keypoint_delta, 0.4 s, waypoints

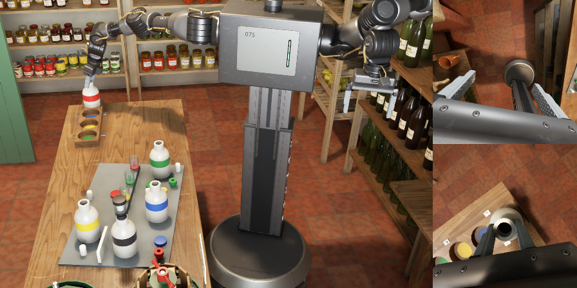R -613 1039 2090, -33 94 9, 25 0 97, 37. L 445 683 1207, 0 100 0, -97 0 24, 110. Base. Camera 1187, 0 55 83, 100 -1 0

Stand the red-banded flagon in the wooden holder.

R501499500495500484504500515 L501501499501499500501499500 B500500500
